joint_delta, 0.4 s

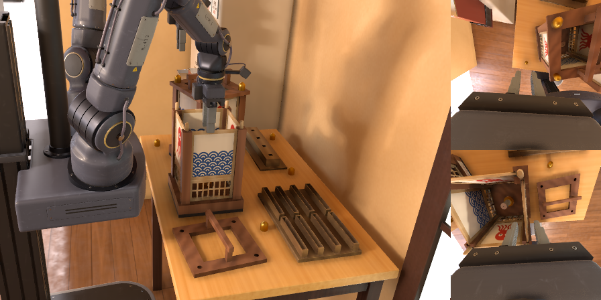R joints -28 19 2 119 -22 54 48, 341 -82 274, 0 0 -100, -5 -100 0, 34. L joints -43 9 -66 97 -10 71 -20, 381 384 364, 1 0 -100, 0 -100 0, 20. Torso joints 549. Base. Camera -10 -1144 756, 32 84 -44, 94 -32 6

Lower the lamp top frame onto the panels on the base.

R570451518519491516226500 L501502500499501500499500 B500500500
